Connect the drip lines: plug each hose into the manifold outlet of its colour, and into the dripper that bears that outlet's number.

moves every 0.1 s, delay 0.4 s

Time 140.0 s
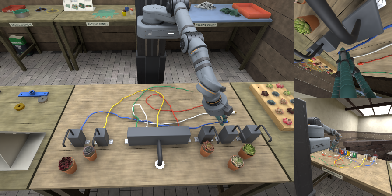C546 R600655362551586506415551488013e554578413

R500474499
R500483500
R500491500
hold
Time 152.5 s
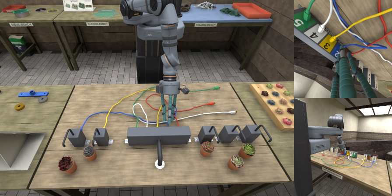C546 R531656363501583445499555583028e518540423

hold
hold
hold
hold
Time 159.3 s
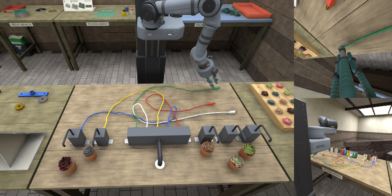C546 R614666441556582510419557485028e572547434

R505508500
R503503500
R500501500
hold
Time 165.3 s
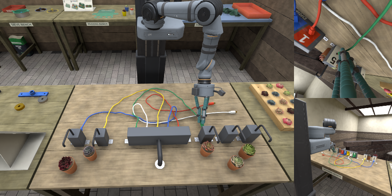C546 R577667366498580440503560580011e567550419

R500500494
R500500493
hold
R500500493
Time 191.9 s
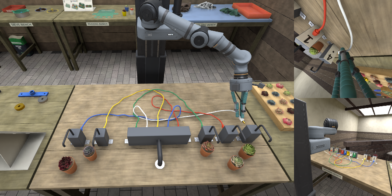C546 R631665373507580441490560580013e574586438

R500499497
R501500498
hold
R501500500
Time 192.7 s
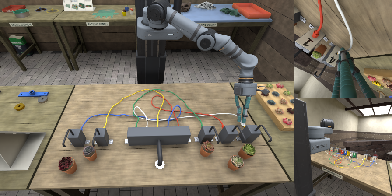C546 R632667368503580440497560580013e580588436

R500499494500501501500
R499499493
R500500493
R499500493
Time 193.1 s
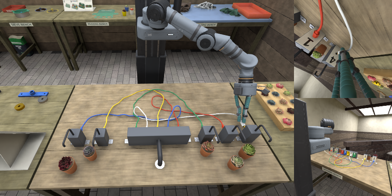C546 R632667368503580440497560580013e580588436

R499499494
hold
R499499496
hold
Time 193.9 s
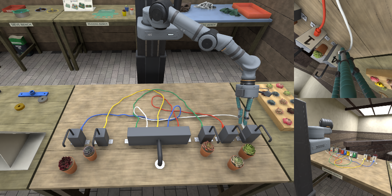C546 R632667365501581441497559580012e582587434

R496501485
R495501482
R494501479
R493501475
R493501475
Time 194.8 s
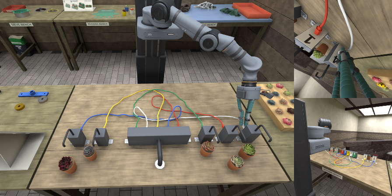C546 R632667362501582442497558582012e584587432

R495501483
R497501491
R498501497
R499501502
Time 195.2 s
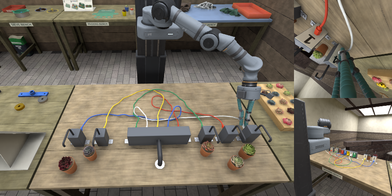C546 R632667362502582443497557582012e583587432

R499501503
hold
hold
R500499501500500500500 B500500500
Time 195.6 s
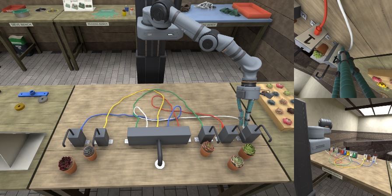C546 R632667362502580441498559580012e582588433

hold
hold
hold
R500500500
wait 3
R500500500500500500523
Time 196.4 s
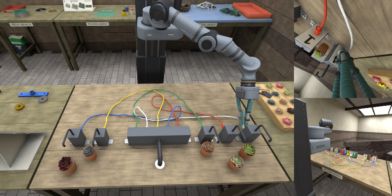C546 R632667362502580440498560580012e581588433

hold
R500500500
hold
hold
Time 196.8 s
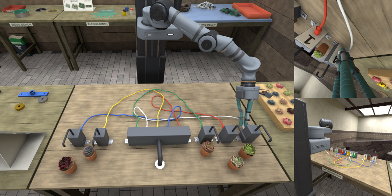C546 R632667362502580440498560580014e581588433

hold
hold
R500496503
R499491509501501500500
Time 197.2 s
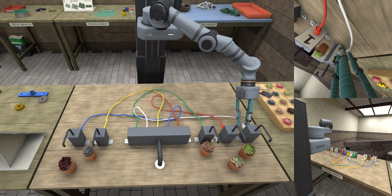C546 R632667362502580440498560580035e581588433

R500484516
R500477521500500501500
R500471526
R500468531
R500469531
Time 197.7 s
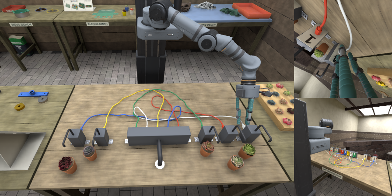C546 R632664365502580440499560580035e580586435

R500474528
R500481522
R500486517
R500492510
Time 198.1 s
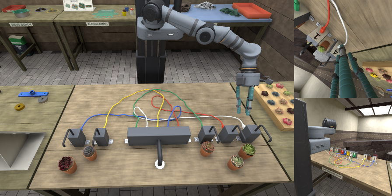C546 R632651377502580440498560580035e576577441

hold
R500500500
hold
hold
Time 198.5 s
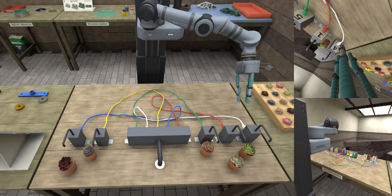C546 R631643385502580440498560580035e574572446

hold
hold
hold
hold
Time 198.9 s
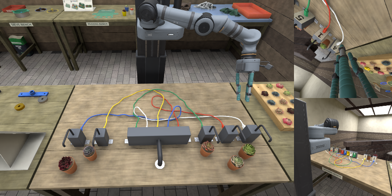C546 R631643386501580440498560580035e574572446

hold
hold
hold
hold
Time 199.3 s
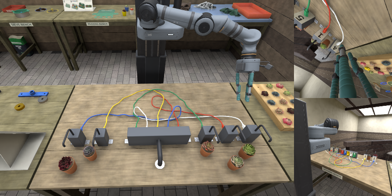C546 R631643386501580440498560580035e574572446

hold
hold
hold
hold
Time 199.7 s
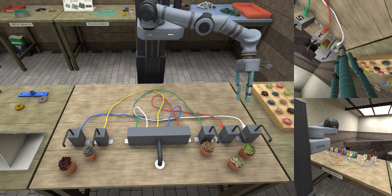C546 R631643386501580440498560580035e574572446

done
